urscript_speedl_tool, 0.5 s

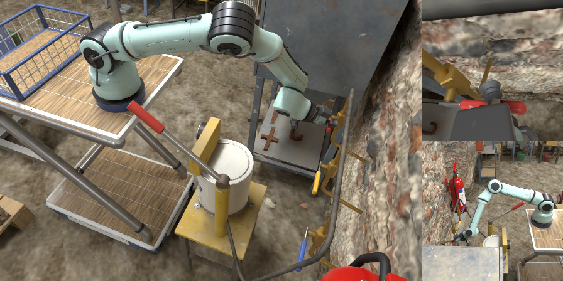R 426 741 721, 90 42 -13, -14 0 -99, 40. Camera 1649, 0 75 66, 100 1 0

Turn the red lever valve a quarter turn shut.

speedl(in_tool([-0.060, 0.015, 0.024, -0.06, 0.00, 0.04]), a=5)
rq_move(0)
